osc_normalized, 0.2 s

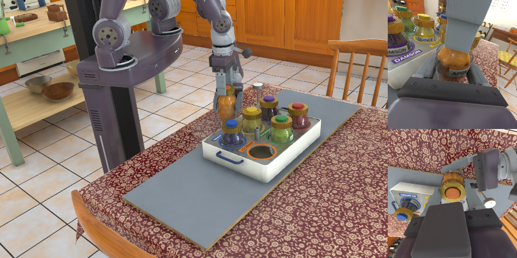R 390 -69 149, 0 -1 -100, 0 100 -1, 58. L 392 -73 79, 18 -97 -17, -98 -18 0, 69. Base. Camera 796 -1200 660, -38 79 -48, 92 38 -10

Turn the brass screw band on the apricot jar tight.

[0.000, -0.004, -0.006, 0.001, 0.001, -0.584, -0.02, 0.002, 0.000, -0.001, 0.000, 0.000, 0.000, -0.23, 0.000, 0.000, 0.000]
